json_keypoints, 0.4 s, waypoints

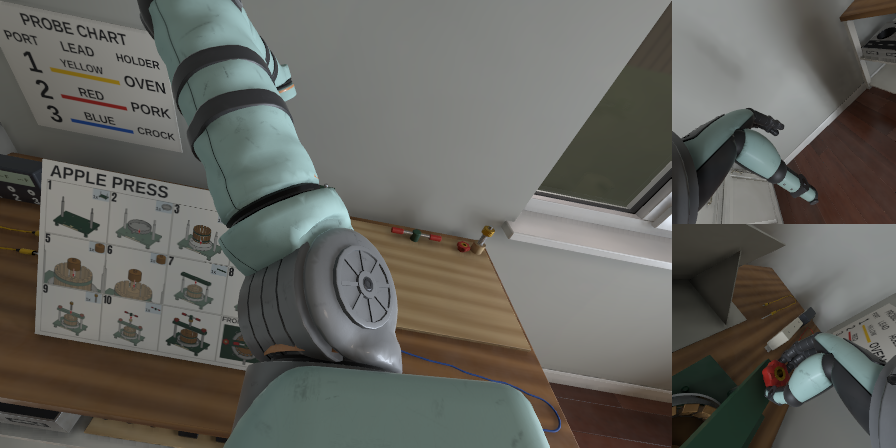R 330 -658 1006, -1 0 -100, 99 12 -1, 29, tips 12 18 104, 18 61 105, 3 59 105. L 396 395 1073, 0 0 -100, -100 0 0, 81, tips 13 10 103, 18 -89 104, 3 -89 105. Base. Head -85 38. Camera 87 -88 1343, -3 -78 -62, -98 -9 17
{"right": {"points": [331.2, -658.6, 1126.3, 305.8, -661.2, 1006.5, 354.7, -655.1, 1006.1], "thumb": [11.7, 18.4, 104.2], "index": [17.7, 61.4, 105.0], "middle": [3.1, 59.1, 104.8]}, "left": {"points": [396.0, 395.1, 1192.9, 345.2, 395.2, 1073.1, 445.8, 395.2, 1072.7], "thumb": [12.7, 10.3, 103.3], "index": [17.8, -89.0, 104.3], "middle": [3.5, -89.5, 105.3]}, "base": [0.0, 0.0, 0.000], "head": [-1.483, 0.663]}

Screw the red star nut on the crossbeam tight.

{"right": {"points": [331.0, -657.5, 1127.2, 318.0, -645.9, 1007.3, 343.2, -668.0, 1007.1], "thumb": [14.4, 34.5, 100.2], "index": [17.6, 52.0, 103.1], "middle": [4.0, 53.9, 103.9]}, "left": {"points": [396.0, 396.7, 1192.4, 345.4, 396.6, 1072.5, 446.0, 396.6, 1072.3]}, "base": [-0.1, 0.0, 0.000], "head": [-1.482, 0.663]}
